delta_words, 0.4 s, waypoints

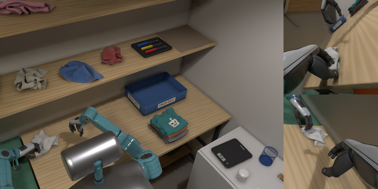R -343 1188 1022, -3 100 -4, -83 -1 56, 44, tips 15 17 124, 21 76 125, 4 76 125. L -583 1290 932, 18 94 29, -48 34 -81, 23, tips 15 -28 124, 21 -65 126, 4 -67 125. Base. Camera 1311, 3 65 76, 100 -4 0

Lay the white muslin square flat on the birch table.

R right 0 close 1t500500501i500500501m500500500 L right 3 down 3 away 5 tipaway 0 close 12t500495500i500510500m500507500
